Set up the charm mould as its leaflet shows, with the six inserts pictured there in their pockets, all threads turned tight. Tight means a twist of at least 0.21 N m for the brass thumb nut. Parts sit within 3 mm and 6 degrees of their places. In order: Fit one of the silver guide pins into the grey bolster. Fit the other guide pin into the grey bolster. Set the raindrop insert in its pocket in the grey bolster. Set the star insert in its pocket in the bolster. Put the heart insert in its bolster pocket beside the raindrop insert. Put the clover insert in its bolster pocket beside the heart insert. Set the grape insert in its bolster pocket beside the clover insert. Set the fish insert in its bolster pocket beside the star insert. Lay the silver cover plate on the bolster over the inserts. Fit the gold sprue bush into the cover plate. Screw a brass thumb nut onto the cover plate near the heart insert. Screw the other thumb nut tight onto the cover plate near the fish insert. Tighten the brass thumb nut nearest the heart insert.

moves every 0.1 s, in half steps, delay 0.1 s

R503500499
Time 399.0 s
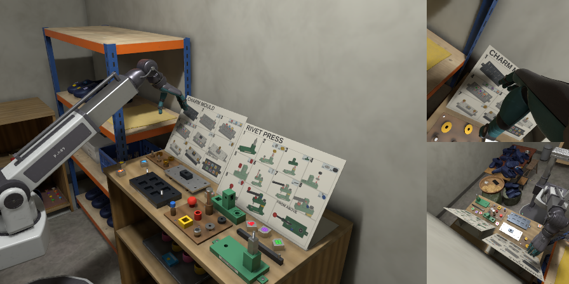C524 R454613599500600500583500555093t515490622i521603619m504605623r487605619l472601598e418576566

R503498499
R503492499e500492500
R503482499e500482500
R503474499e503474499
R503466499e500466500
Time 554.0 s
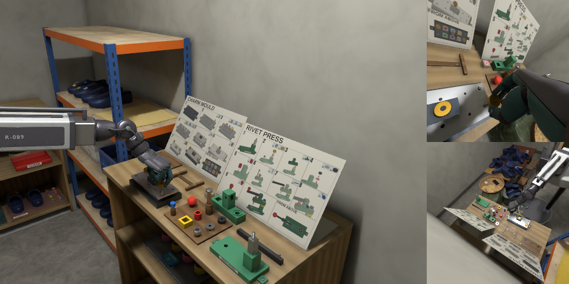C524 R455651502500600500598500482022t515528622i524566623m506565623r492529564l483531557e405598492

Rt501509498i499495499m500497499
R500506500502500501500t502514496i499493499m500494498r499500499l501500502
R500514500503500499500i499492499r499500497l501500499
R499516502503500499500t501513496m500494498r500500496l501500498
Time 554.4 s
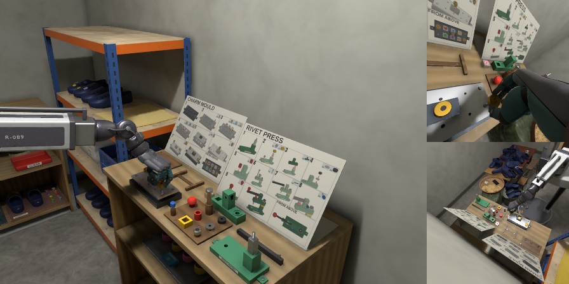C524 R455652502500600500598500482022t515529622i523567623m506565623r492529568l483531560e405598491

R499516502504500499500t501510497i499493498m500495498r500500496l500500498
R500514500t501507498i499495499m500496499
R503512499t501505499i500496499m500498499l501500501
R503512499r499500500l501500503
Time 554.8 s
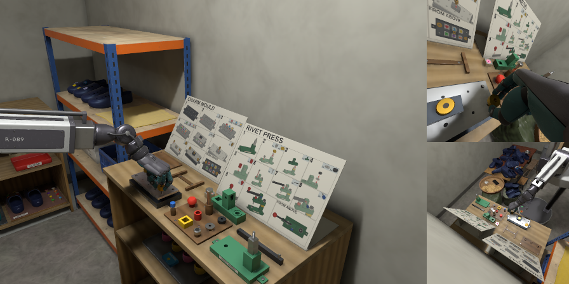C524 R454655502501600503598499482022t515529622i523566623m507565623r492529565l483531558e404601491

R502512501r499500502
R502510501l501500504
R500508500t500507498
Rt501508498l501501501
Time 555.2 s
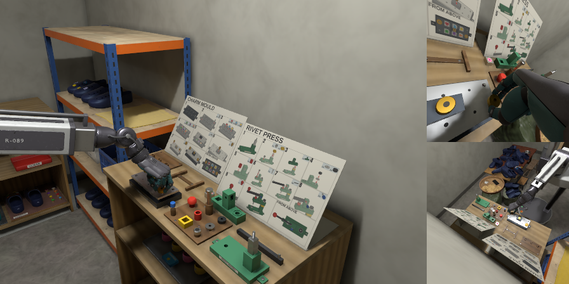C524 R455658502501600503598499482022t515528622i524566623m507565622r492529567l483530560e404603491

R502502501i499495499m500497499r500500498
Rt501508498i499494499m499496499r500500497l501500499
Rr500500496l501500499
Rt501507498i499496499m500497499r500500497
R504500501497500501500t500502500i500499500m501499500r500500501l500500501
R508500503495500502500t500499500i500501500m501501500
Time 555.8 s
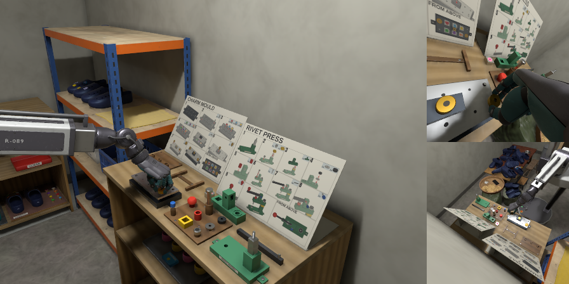C524 R455658502501600503598499482022t514529622i524567623m506565623r492529566l483531559e404603491

R510500501
R513500500t501500500i500502500m500502500
R515502499498500499500i500502500m500502500
R517502500t501501499i500504500m500504500
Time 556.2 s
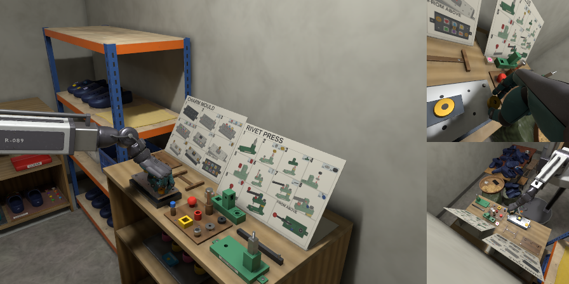C524 R456658502500600501598500482028t513524623i524567623m507566623r492529568l482530560e406603492

R521502505t502499499i500506500m500507500r500500503l500500502
R525502513t503500498i500507500m500508500l500501506
R529502514r500500503l500501505
R533502509t504508498i500502500r500501503l500501502
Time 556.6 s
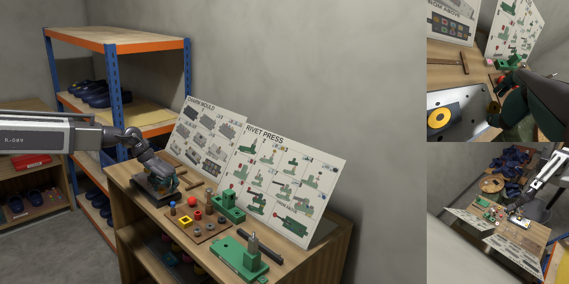C524 R459658504500600500598500482046t513513623i524574623m507573623r492529570l482531562e409603493

R535502495t500509498m499501500r499501503l500501502
R534502480t497509498r499501503l500501503
R520500467t495508498r500501503
R503500461t493505499r500501503l500501502
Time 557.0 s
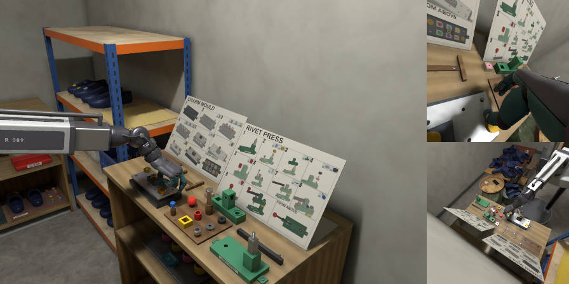C524 R466658504500600500598500482042t522519621i524576623m506576623r491530574l482532566e416604494

R481502468t492501500r500501503l500501502
R468502483t496497501l500500504
R466500499t499494502
R472500514t501493502
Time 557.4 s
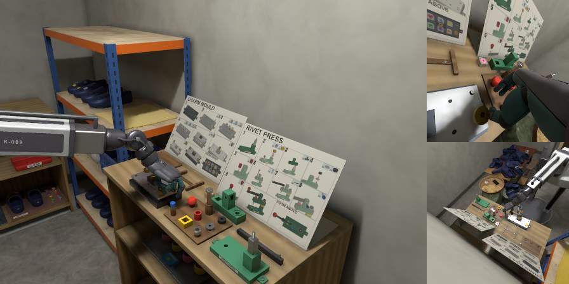C524 R463658497500600500598500482036t513525620i524576623m506576623r491531578l482533569e412604488

R483502526t503492502
R494502530t504492502
R507502528t507496501
R518502523t508500501
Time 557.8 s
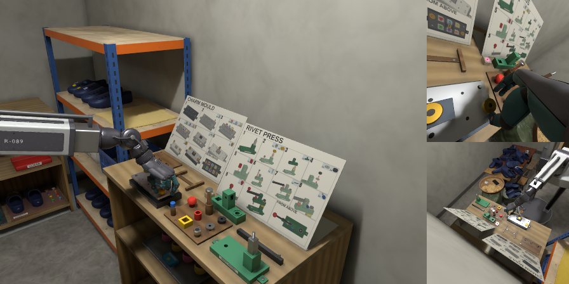C524 R458658502500600500598500483046t510514622i524576623m506576623r491531578l481532571e409604492

R526502517t508504500
R530502510t507507500
R535502497t504510499
R536500483t500511499
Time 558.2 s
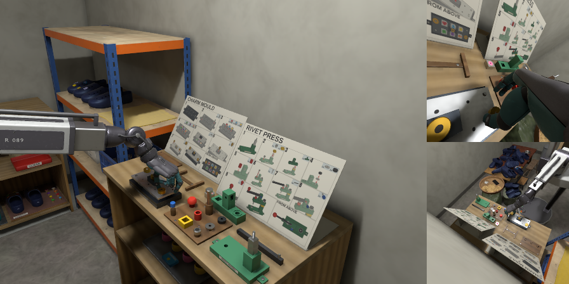C524 R462659505500600500598500482051t519510623i524576623m506576623r491531578l481532571e412604495

R523500470t497512498
R505500461t495509498
R484502467t493504499
R469502481t491499500
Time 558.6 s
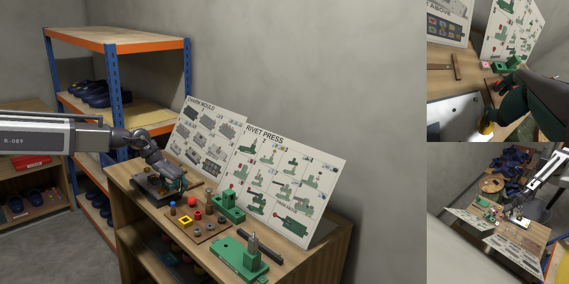C524 R466658500500600500598500482036t523525621i524576623m506576623r491531578l481532571e416604490

R465502498t491494501
R470502513t492490502
R481502525t497487503
R494502530t501486503
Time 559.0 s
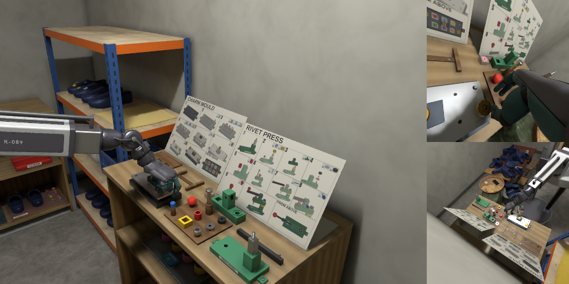C524 R459658499501600500598499482033t509528620i524576623m506576623r491531578l481532571e408604490

R505502529t506489502
R515502524t509494501
R526502517t510500501
R532502511t510504500
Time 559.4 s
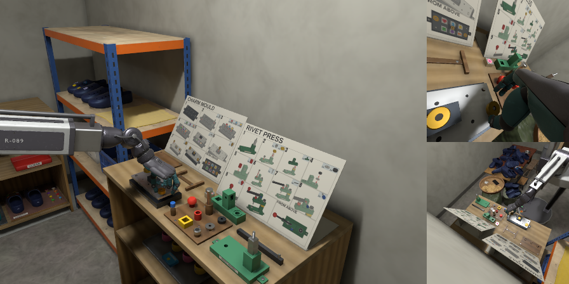C524 R459659503500600500598500483049t508512622i524576623m506576623r491531578l481532571e409604493

R537502498t507508499
R536502483t502510499
R521500469t498511499
R505500461t495510499
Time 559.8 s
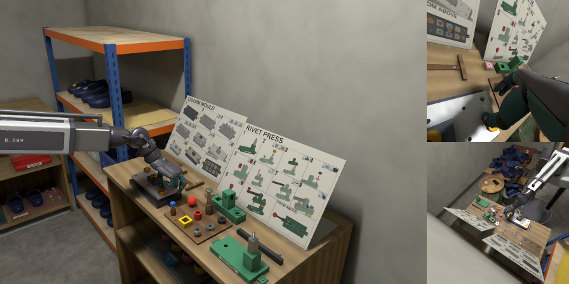C524 R466659503500600500598500482047t525514622i524576623m506576623r491531578l481532571e416604492

R484502465t490506499
R469502479t488499500
R465502497t489494501
R470502513t492490502
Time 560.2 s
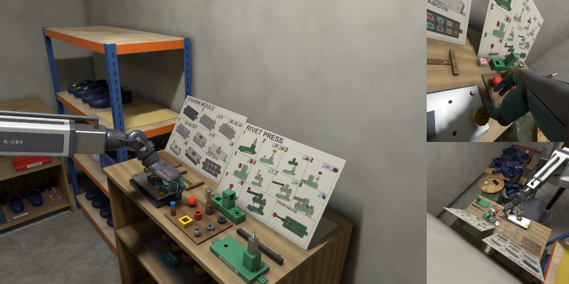C524 R463659497500600500598500482031t518530620i524576623m506576623r491531578l481532571e412604488

R481502525t497487502
R494504530t501487502
R505502529t506490502
R515502524t509496501
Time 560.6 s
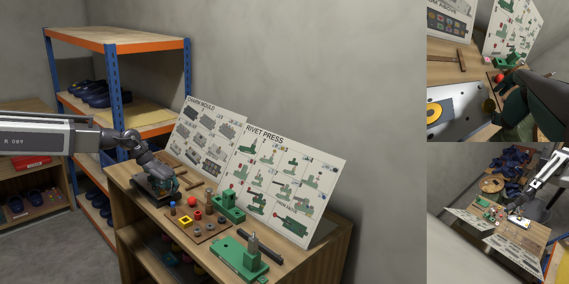C524 R459659501501600500598499482043t506518621i524576623m506576623r491531578l481532571e408604491

R526502517t510500501
R532502511t510504500
R537502498t507508499
R536502483t502511498
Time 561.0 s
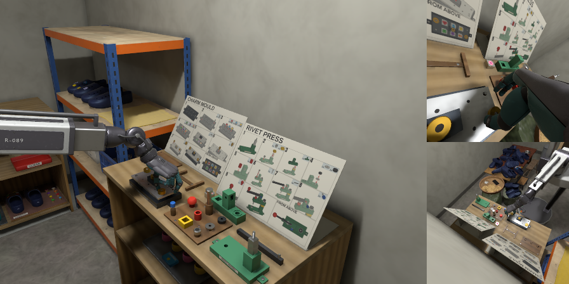C524 R463659505500600500598500482052t519509623i524576623m506576623r491531578l481532571e414604495

R521502469t497511498
R505500461t495510498
R484500465t493505499
R469502479t491499501
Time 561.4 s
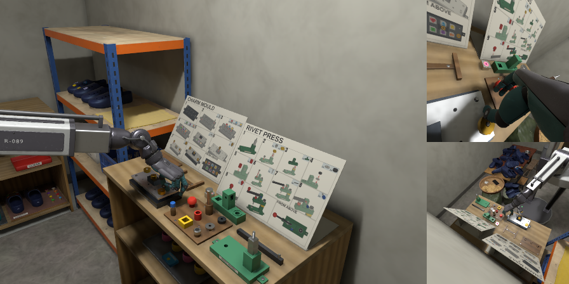C524 R466659500500600500598500482037t524524620i524576623m506576623r491531578l481532571e416604491

R465502498t489494502
R470504515t491490503
R481504525t495486503
R493504527t500486503
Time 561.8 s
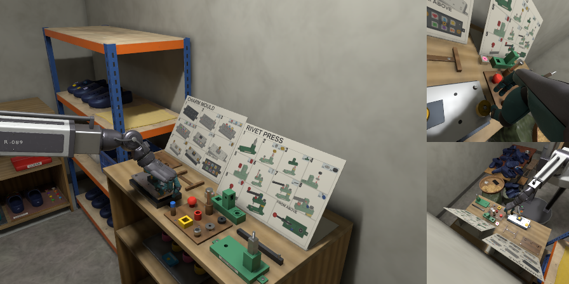C524 R460659498501600500598499482032t510529620i524576623m506576623r491531578l481532571e409604489

R505502527t505489502
R517502525t509494501
R525502519t510499501
R530500510t511504500
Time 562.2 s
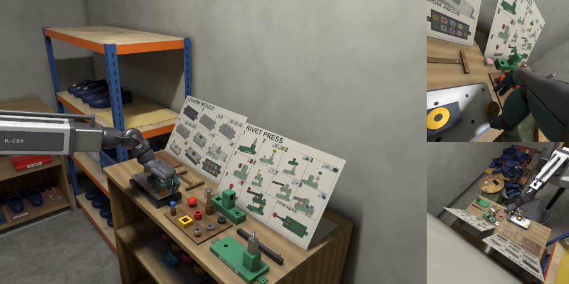C524 R459659503500600500598500483050t507511622i524576623m506576623r491531578l481532571e410604493

R535502497t508509499
R536502483t503511498
R523500470t498512498
R507500460t495512498
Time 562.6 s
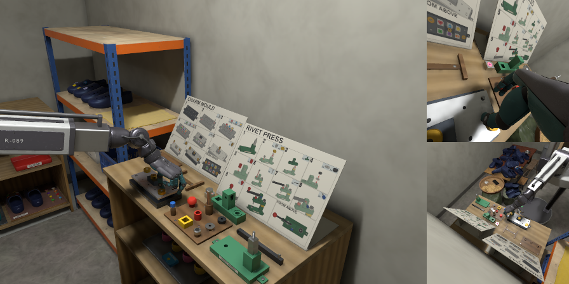C524 R466659503500600500598500482049t525512622i524576623m506576623r491531578l481532571e416605492

R487500464t492511499
R470502475t487507500
R464502494t489497501
R466504512t486490502
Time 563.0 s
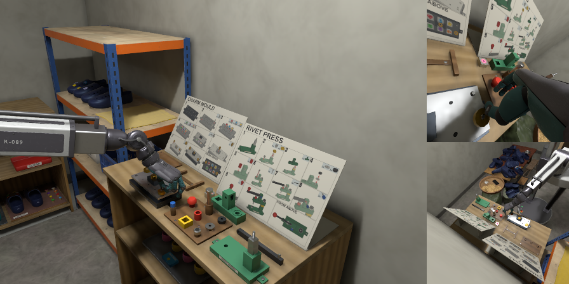C524 R463659497500600500598500482029t524532619i524576623m506576623r491531578l481532571e412604488

R472502526t489484503
R473500531499498502500t491475505
R473500524501488503500t496467507
R473500516502474501500t497460508
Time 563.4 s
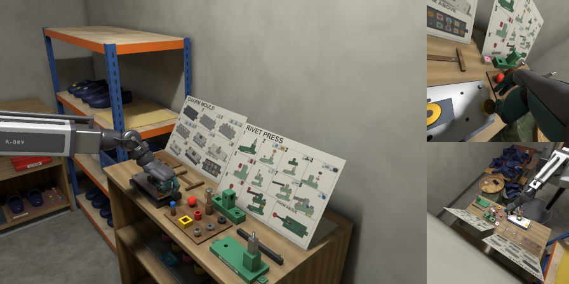C524 R459660500501600499598499482015t508546613i524576623m506576623r491531578l481532571e408605491

R479500512502446501500t502455509
R489508507499422502500t509466504
R502502501500434500500t510501501
R506498500503468499500t508513501
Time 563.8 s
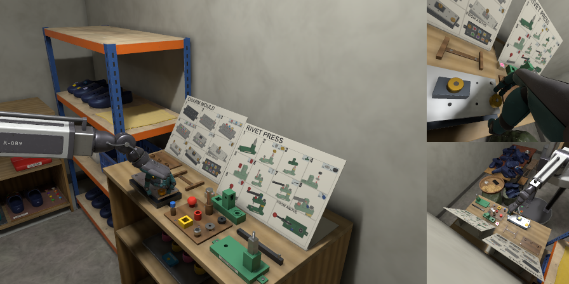C524 R454660503500600499598500521058t507503621i524576623m506576623r491531578l481532571e405604484

R504498499t505516500
hold
hold
hold
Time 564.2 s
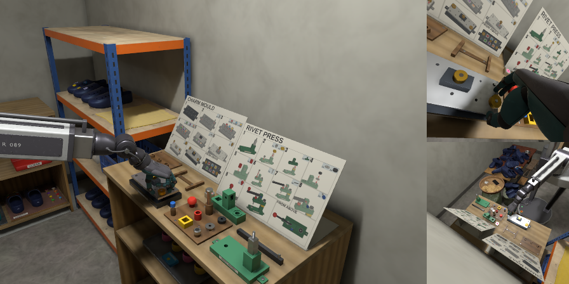C524 R455659503500600500594499535043t515518622i524576623m506576623r491531578l481532571e407604481

R500502500499460502500
R501502498499422502500
R503502499500406500500
R503502499502396501500
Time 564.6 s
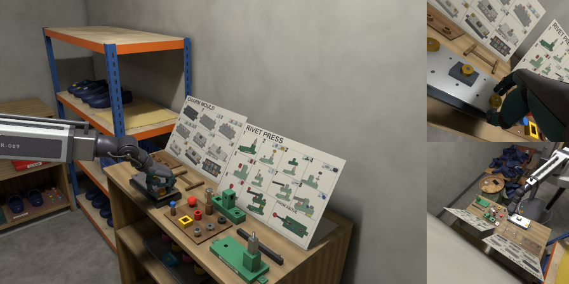C524 R454660503500600499580500560042t515519622i524576623m506576623r491531578l481532571e411604476

R502500501504414501500
R504498501504456501500
hold
hold
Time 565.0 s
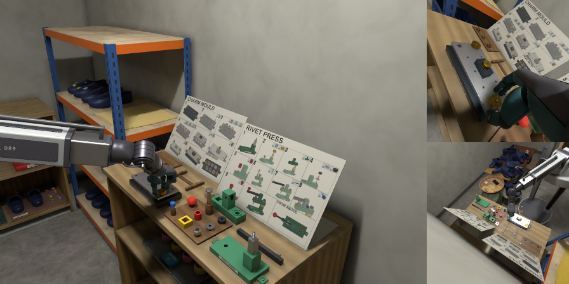C524 R455660503501600500535499594042t515519622i524576623m506576623r491531578l481532571e424605469

hold
hold
R501500498t500498500i500496500m500497500
R499500496t500499500i500495500m500495500
Rt500501500i500495500
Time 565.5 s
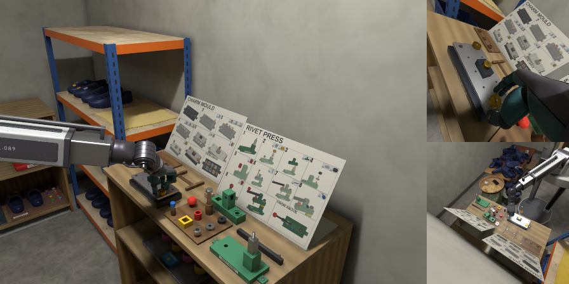C524 R455660502500600501534499594041t515518622i524574623m506574623r491531578l481532571e424605469

Rt500503500i500495500m500495500
Rt500504500i500495500m500496500
Rt500504500i500495500m500495500
Rt500505500i500499500m500501500
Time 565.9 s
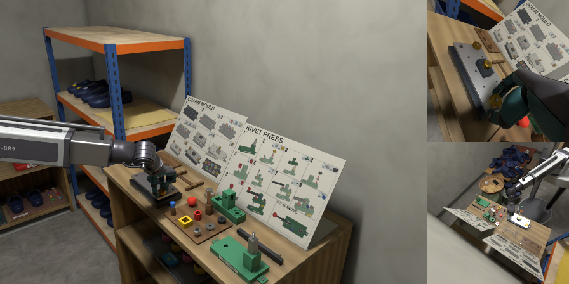C524 R454660502500600501534499594033t515521622i524569623m506569623r491531578l481532571e424605469

Rt500504500
Rt500504500
Rt500504500
Rt500504500
Rt500504500
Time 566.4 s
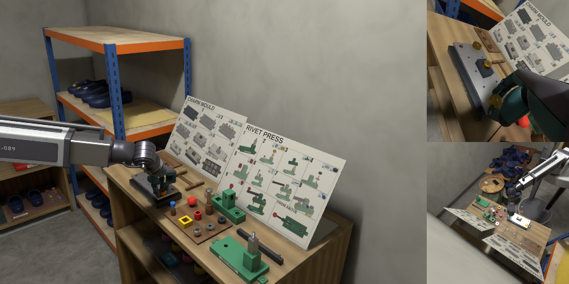C524 R454660502500600501534499594028t515526622i524569623m506571623r491531578l481532571e424605469

Rt499504500
Rt499504500
R502500501498504499500t500505498i499494499m500497499r500500499l501500499
R501500498498522499500t501511496i499490498m500493498r500499496l502499497
